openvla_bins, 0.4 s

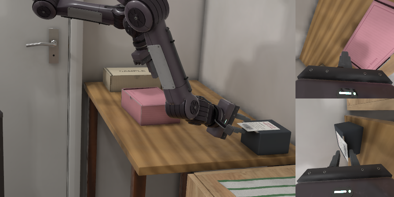R 301 83 1548, 77 22 60, -39 91 16, 29. L 28 -92 1903, 34 85 41, -64 53 -55, 0. Base. Camera 581, 6 -96 -28

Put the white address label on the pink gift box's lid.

128 127 128 128 128 128 33 128 128 128 128 128 128 0 128 128 128
